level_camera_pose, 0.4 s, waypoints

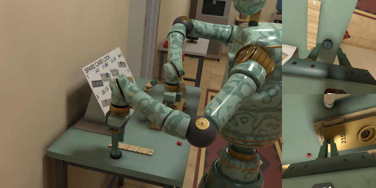R 161 554 1144, -1 100 1, 25 -1 97, 10. L -38 553 895, -1 100 0, -25 0 -97, 55. Base. Camera 613, 3 37 93, 100 -8 0
R540638536499600501525499597010 L491638474499600500475500403055 B500500500

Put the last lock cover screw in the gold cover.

R540637537499600501525499597023
